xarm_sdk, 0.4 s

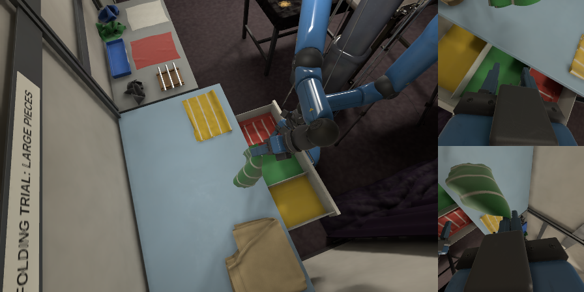R 659 7 1177, 40 -55 -74, 72 -32 62, 6. L 466 5 910, 68 -9 -73, -14 -99 0, 48. Base. Camera 923 110 1826, -28 -30 -91, -67 74 -4
right.set_servo_cartesian([659.2, 7.1, 1177.4, 140.0, 15.4, 53.6])
right.set_gripper_position(57)
left.set_servo_cartesian([465.9, 5.3, 909.8, -179.7, -43.3, -8.0])
left.set_gripper_position(432)
base.move(0.0, 0.0, 0.0)

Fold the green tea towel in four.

right.set_servo_cartesian([667.1, 37.3, 1179.6, 140.0, 14.8, 52.9])
right.set_gripper_position(0)
left.set_servo_cartesian([480.5, -1.8, 921.7, -179.7, -47.7, 6.6])
base.move(-0.1, 0.1, 0.0)
